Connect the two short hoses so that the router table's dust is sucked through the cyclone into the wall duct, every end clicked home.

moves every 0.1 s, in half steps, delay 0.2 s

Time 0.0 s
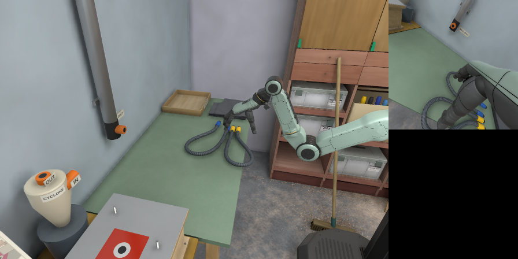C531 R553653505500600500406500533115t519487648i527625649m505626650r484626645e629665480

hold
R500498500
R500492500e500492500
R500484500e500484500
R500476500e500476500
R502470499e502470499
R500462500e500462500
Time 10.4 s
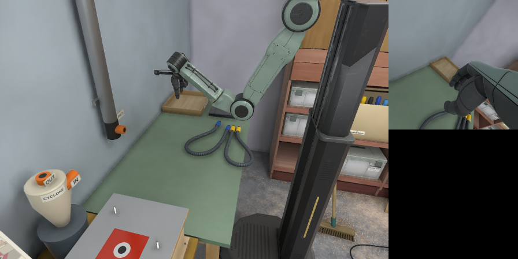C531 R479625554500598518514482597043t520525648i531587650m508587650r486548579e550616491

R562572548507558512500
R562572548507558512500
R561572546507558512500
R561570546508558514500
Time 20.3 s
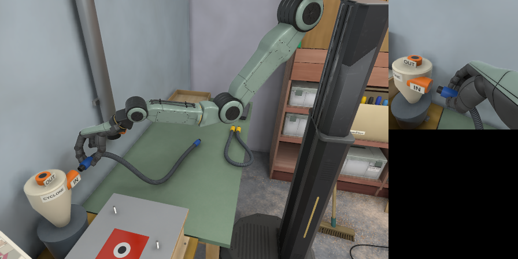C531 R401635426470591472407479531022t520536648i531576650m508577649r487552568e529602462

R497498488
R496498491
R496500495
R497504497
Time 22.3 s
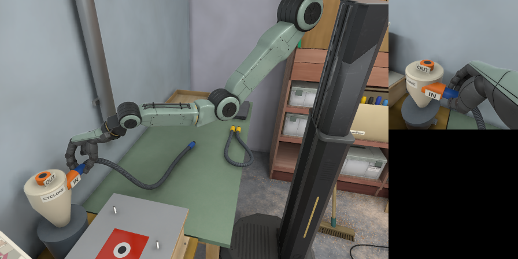C531 R398635416470591472408480533022t514536648i530575649m507578649r487552568e524597455

R505502507
R504500505
R505500502500500500500
R504500505t505529489i498485495
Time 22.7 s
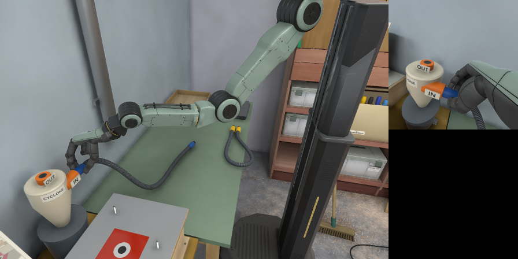C531 R398635416470591471407479532022t516537648i531576649m508579649r487552568e525598457

R502500504
hold
Rt503522493i498488497m499489496
R500500500t501508498i499496499m500496499
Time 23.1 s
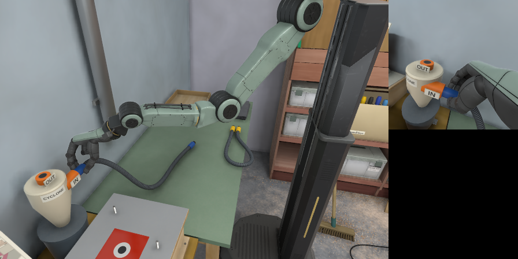C531 R398635416470591471407479532022t516536648i531576649m508578649r487552568e525599457

R498500496t500499500i500501500m500501500
R499502494
Ri500501500m500501500
Rt501500500i500501500m500501500
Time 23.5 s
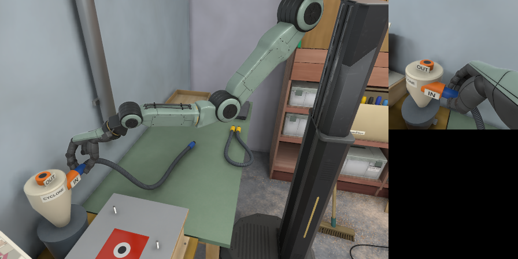C531 R398635416470591471408479532024t516534648i531577650m508579650r487552568e525598457

Rt501498500i500503500m500503500
Rt502492500i500508500m500507500r500498503
R501500497t503488500i500512500m500510500r500497507
R500498500t502492500i500508500m500507500r500497508
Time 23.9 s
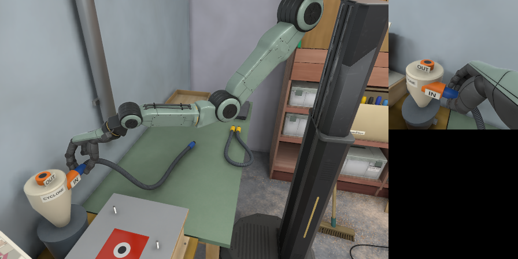C531 R398635416470591471408479532028t516533648i531579650m508581650r487552568e525598457

Ri500503500m500502500r500498507
Rr500499505
R501496502
R503490503r500500502
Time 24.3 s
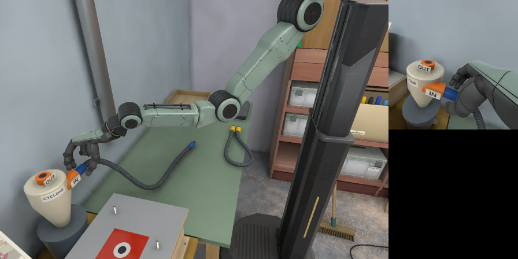C531 R398635416470591471407479532047t519523648i531589650m508590650r487549576e525598456

R509478507
R514470513500496500500
R524468525502490499500
R531470537504482498500
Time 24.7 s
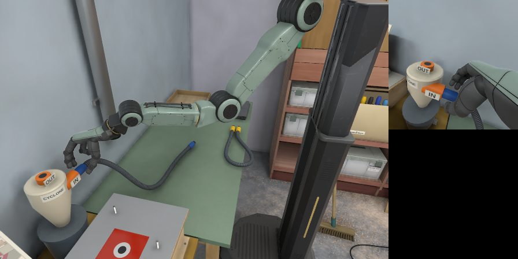C531 R399632416470591471407479532046t519523648i531589650m508589650r487548579e525599457

R541482550505472496500
R547494565507464495500
R552510571507458495500
R553522573508454494500
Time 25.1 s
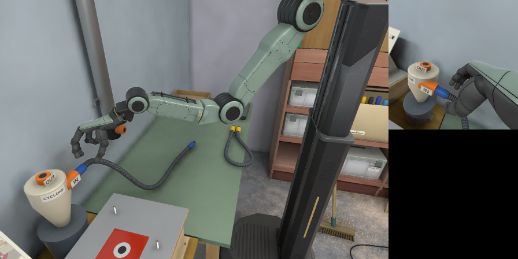C531 R406626424475592470404480519046t519523648i531589650m508589650r487548579e530604463

R553530573508450494500
R554532575508448494500
R555536577508448494500
R553540577510446493500
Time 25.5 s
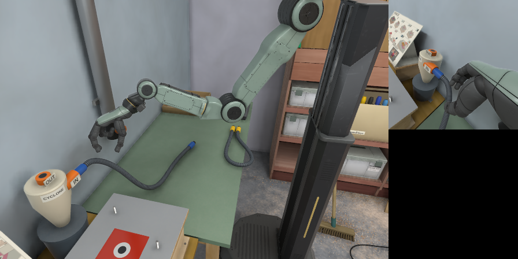C531 R418630440488595470403483484046t519523648i531589650m508589650r487548579e535609475

R553544577510444493500
R551546578510446493500
R548548577510446493500
R550550576509444492500
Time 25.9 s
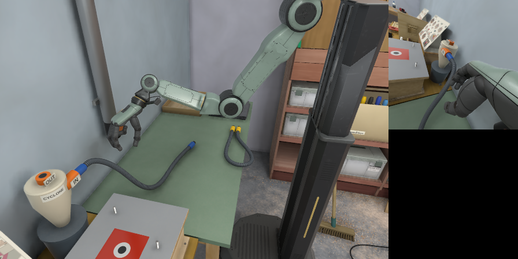C531 R431639457503597476417488445046t519523648i531589650m508589650r487548579e535609485

R550550576512444493500
R550550576512446493500
R549550575510446493500
R551550574510446493500
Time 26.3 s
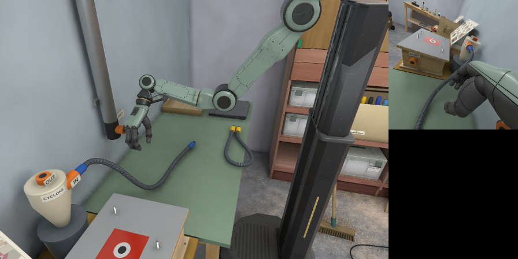C531 R442650474514598487446497416046t519523648i531589650m508589650r487548579e530605492

R554550575512446493500
R552550576512446493500
R554548575512444493500
R557546576513444494500
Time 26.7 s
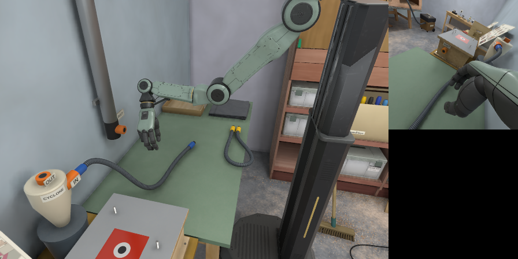C531 R454661491520598502484505401046t519523648i531589650m508589650r487548579e525599498

R556546574513446494500
R558546573512446493500
R558546575512444493500
R561546576513444494500
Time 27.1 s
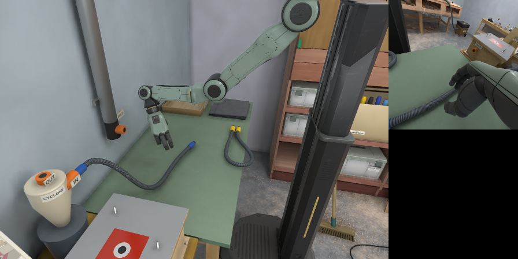C531 R466672509519596518526513404046t519523648i531589650m508589650r487548579e522597501

R560544574513446494500
R558542569513448494500
R550536561511456495500
R541530550509464496500
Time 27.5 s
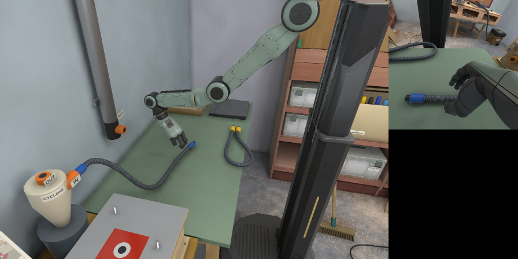C531 R478682526512594533563518424046t519523648i531589650m508589650r487548579e526600501

R529522538507472497500
R519514524506482498500
R510506513504492498500
hold
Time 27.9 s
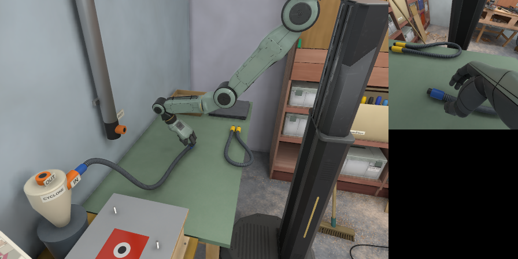C531 R487688537504592540582520446046t519523648i531589650m508589650r487548579e534606500

R500500500502498499500
hold
hold
R505506507
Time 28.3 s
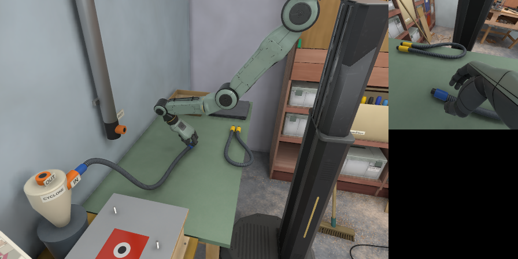C531 R488689539503591542584521450046t519523648i531589650m508589650r487548579e535607499

R509516516
R513526525
R516536528500498500500
R513538520
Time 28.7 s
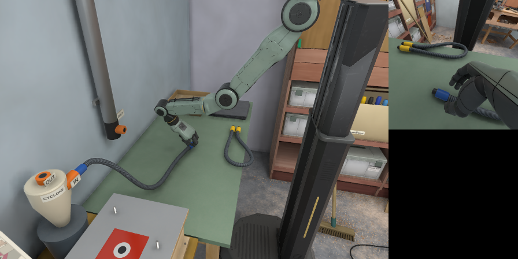C531 R489691541503591542584521450046t519523648i531589650m508589650r487548579e535606500

R507536510
R502528504t501503500i500496500m500496500
R500520500t501504500
R497510499i500495500m500495500
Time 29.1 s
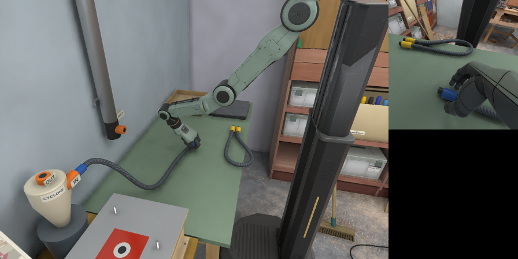C531 R492699545502591542584521451046t519523648i531589650m508589650r487548579e532604503

R499506498t500503500i500495500m500495500
R500504500t500503500
R500506500i500495500m500496500
Rt500503500i500495500m500496500
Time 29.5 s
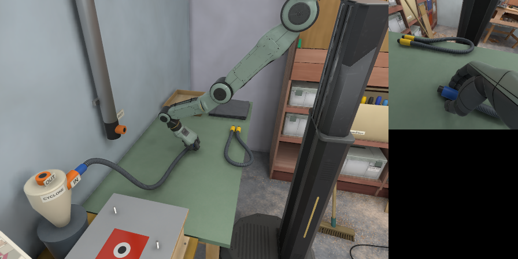C531 R492702545503591542584521451037t520527648i531583650m508583649r487548579e530602504

Rt500503500m500497501
Rt500503500i500495500m500497501
Rt500504500i500495500m500497501
Rt500499500i500495500m500502501
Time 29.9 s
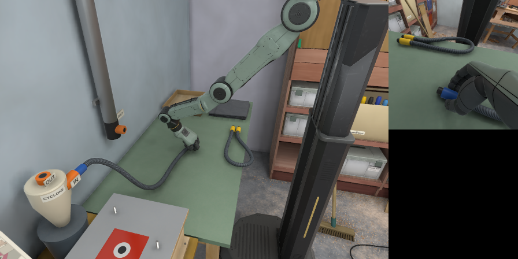C531 R492702545503591542584520451028t520530648i531577650m508577649r487548579e529601505

Rt500503500i499499500m500500501
Rt501515496i499495498m499495498r500501498
R498498501t502527492i498490496m499490496r500500496
R500492500t503531489i498486494m499487494
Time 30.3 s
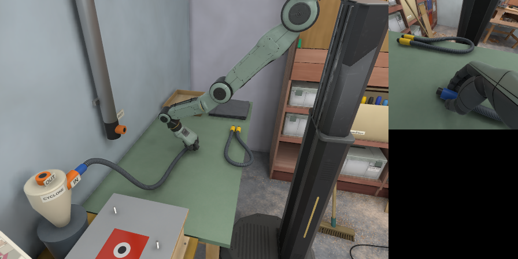C531 R492702545502591542584521451026t520530649i531574650m509576649r487548579e529601505

R499482492500506500500t503529491i498486495r500500497
R496474480498514501500t502522494i498488496m499489496r500500497
R492468462494526502500t502521495i498489497m499490497r500500497
R489464448493536503500t503523493i498488496m499489496r500500497
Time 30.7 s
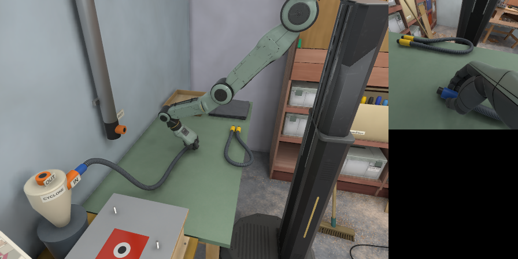C531 R491700544503591542583521449022t519534648i531574649m508575649r487548575e531603504

R487464434491546504500t503527492i498486496m500487495r500501497
R486466421489556505500t503530490i498485495m500486494r500501497
R484468418489560505500r500501497
R483470416489562505500
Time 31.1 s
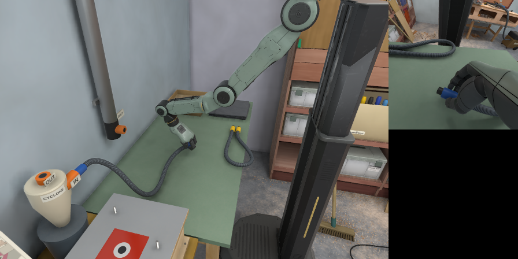C531 R489693533511593535567520428022t519533648i530574650m508575649r487549572e534605502

R487474414487562506500r500501498
R487474414487562506500
R485476415487562506500
R484480413487564506500r500501499
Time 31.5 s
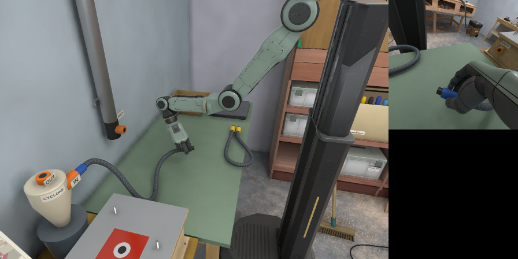C531 R486686514520596521527515405022t519534648i531573650m509575649r487550569e540610499

R484484413487564506500
R484486411488562507500
R485488409488562507500
R485492409488564507500
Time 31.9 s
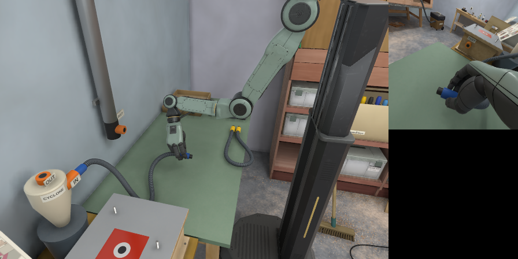C531 R483681494522597503479507402022t519534648i531573650m509575649r487551567e552616494

R485496409488564507500
R486498410489564509500
R489500413489562509500
R492502416489560509500
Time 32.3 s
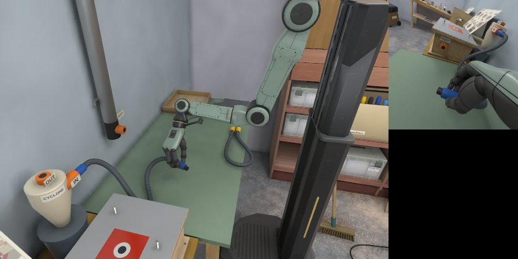C531 R479679473515598486437499423022t519534648i531573650m509575649r487551567e569622485

R496502425489554509500
R498504440491548508500
R500504450492542506500
R503504455492538506500
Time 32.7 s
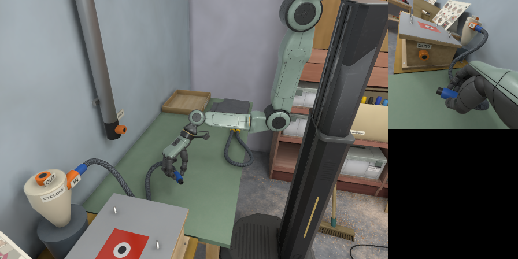C531 R477679454501597475410490458022t519534648i531573650m509575649r487551567e587624480

R503504462492532508500
R504502468494528507500
R504502470493526505500
R504504470493524505500
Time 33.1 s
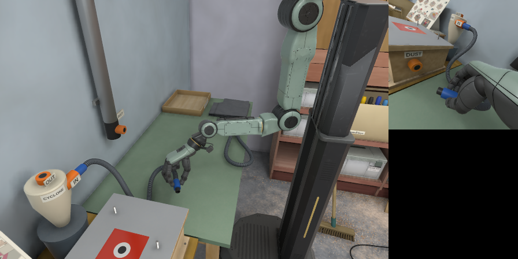C531 R477680444490595471402485486022t519534648i531573650m509575649r487551567e596624481

R504504470493524505500
R504504468495524504500
R504504468494522502500t504530489m498485493
R503502466493522503500
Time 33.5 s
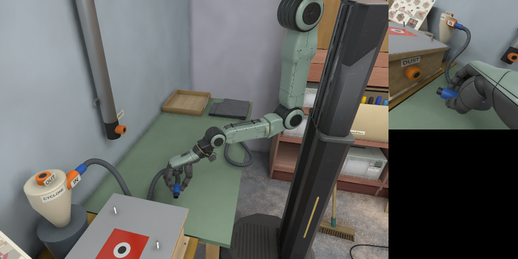C531 R478681438481593470402481506022t519534648i531573650m509575649r487551567e600623484

R502502464494522502500
R500502465494522502500
R500502474497514503500
R499500483498506501500
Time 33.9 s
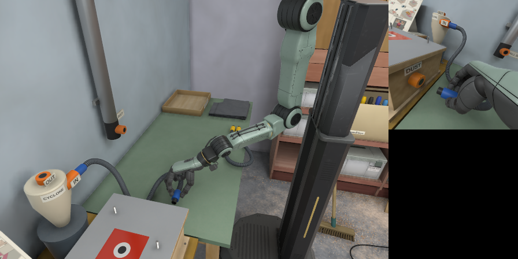C531 R478682430473592470405480523021t520534648i531574650m508575649r487551567e597624485

hold
Rt503523493i498488496m500488495r500501500
Rt502520494i498489496m500490496
hold
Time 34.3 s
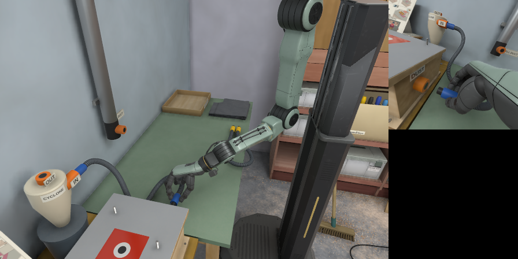C531 R478682426470591471407479530021t520534648i531574650m508575649r487551567e595624484

R498500496
R495500478498500501500
R492500462
R492500462498502501500
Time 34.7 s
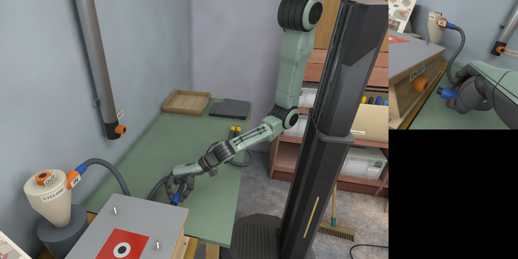C531 R478682426471591470407480530022t520533648i530574650m508575649r487552567e595624484

R491500469t502524493i499488496m499488495
R493500479t503527491i498486495m499487494
R496498486t502526492i498487496
R498502494t502521494i498490497m500490496
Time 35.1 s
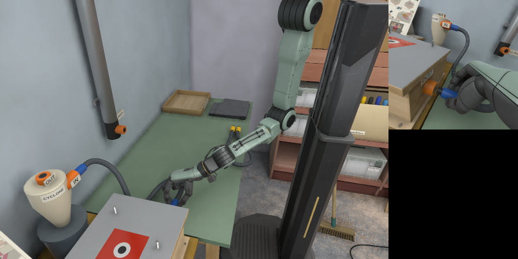C531 R476682418470590470407479531022t520533648i530574650m508575649r487552567e590624481

R496504500
R496504500
R495504498
R497502493t502524493i499488496m499488495
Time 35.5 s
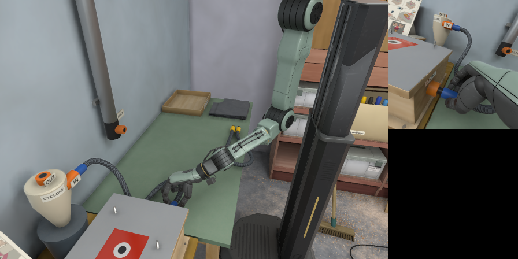C531 R475682416470590469407480531022t520533648i530574650m508575649r487552567e588624480

R496498486t503527491i499487495m499487494
R496498480t504530490i498485495m499485493
R497498477
R496500476
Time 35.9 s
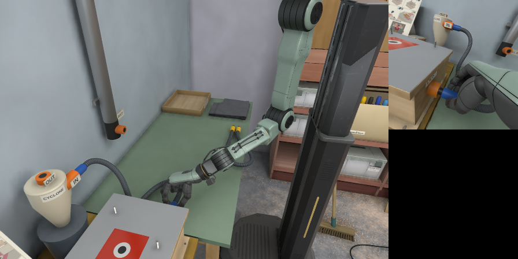C531 R475682415470590469407480531022t519533648i531573650m508575649r487552567e588624479

R494500472i498486495
R494500470
R494502472
Rt506530490i498485495m499486495
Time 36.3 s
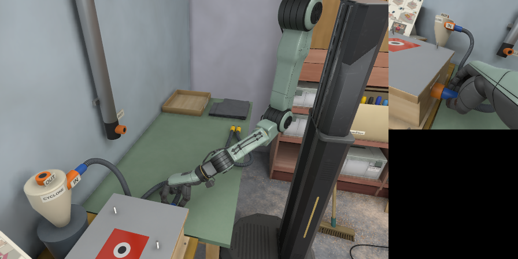C531 R474682412469590470408479532021t518534648i530573650m508575649r487552567e585624478

R496504476
hold
R497504477
R498504479
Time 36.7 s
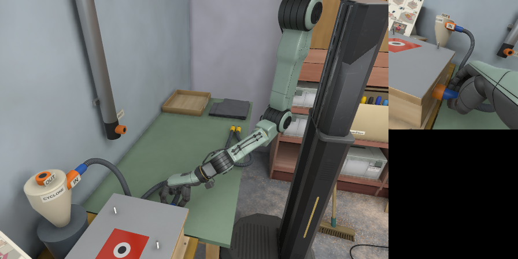C531 R474681411469591471408479532021t514534648i530573650m508576649r487552567e585624477

R501504493
R503504507
R503504507
hold
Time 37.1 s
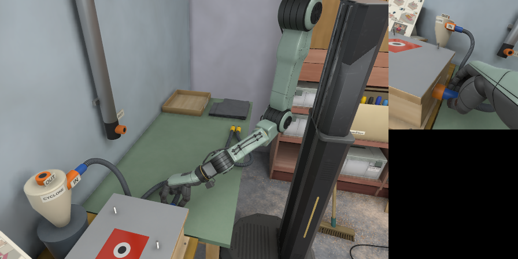C531 R474681412469590470407479532021t515535648i531573650m508576650r487552567e585624477

R503502503
R502502504t505529490i497485494m499485493
Rt503522493i498488496m499489495
R500502500t501508498i499496499m500496499
